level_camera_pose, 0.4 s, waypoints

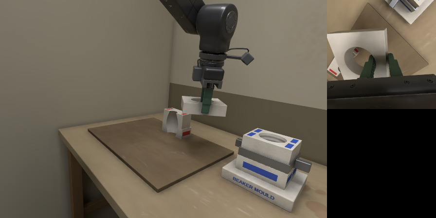R 127 113 523, 1 98 18, -5 18 -98, 27. Base. Camera 289, 2 24 97, 100 -7 0
R532528381501598518495518402027 B500500500

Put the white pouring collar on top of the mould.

R549528366509598517452519415014
